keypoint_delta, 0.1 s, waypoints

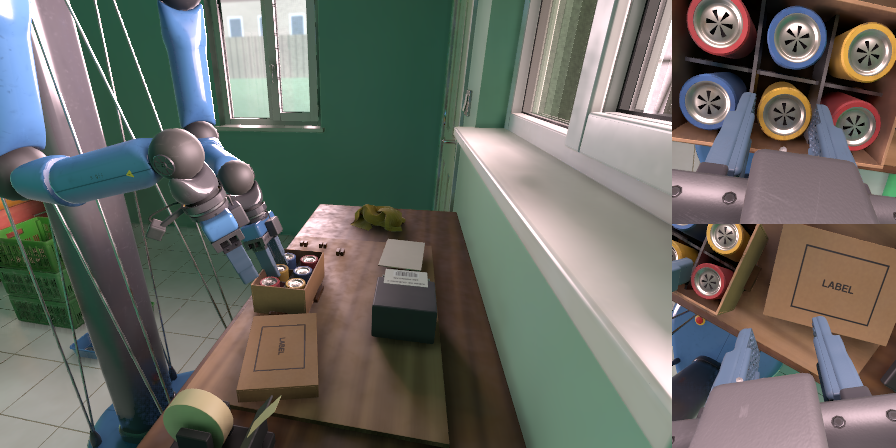R -168 312 556, 30 94 16, 47 0 -88, 46. L -142 406 725, 33 94 -7, -20 0 -98, 46. Base. Camera 1282, 0 38 92, 100 1 0

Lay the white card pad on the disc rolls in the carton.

R500500500 L500490501499500498501500498 B500500500
